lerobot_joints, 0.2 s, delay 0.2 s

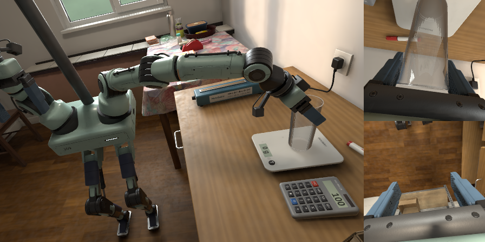R joints -54 23 -7 70 -18 94 45, 294 48 318, 0 0 -100, 0 100 0, 94. L joints 27 51 -71 35 34 51 28, 320 787 146, 5 67 -74, -100 7 0, 77. Torso joints 232. Camera 774 439 525, -82 -2 -57, 11 98 -18
{"right_j1.pos": -53.8, "right_j2.pos": 23.2, "right_j3.pos": -7.4, "right_j4.pos": 70.3, "right_j5.pos": -18.1, "right_j6.pos": 94.2, "right_j7.pos": 44.9, "right_grip.pos": 100, "left_j1.pos": 27.5, "left_j2.pos": 50.6, "left_j3.pos": -70.6, "left_j4.pos": 35.3, "left_j5.pos": 33.8, "left_j6.pos": 50.7, "left_j7.pos": 27.7, "left_grip.pos": 82, "t1.pos": 232.1}

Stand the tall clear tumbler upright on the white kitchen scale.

{"right_j1.pos": -53.8, "right_j2.pos": 23.4, "right_j3.pos": -7.4, "right_j4.pos": 70.1, "right_j5.pos": -18.1, "right_j6.pos": 94.3, "right_j7.pos": 44.9, "right_grip.pos": 100, "left_j1.pos": 27.4, "left_j2.pos": 51.0, "left_j3.pos": -70.3, "left_j4.pos": 36.0, "left_j5.pos": 33.8, "left_j6.pos": 49.8, "left_j7.pos": 27.6, "left_grip.pos": 77, "t1.pos": 232.1}
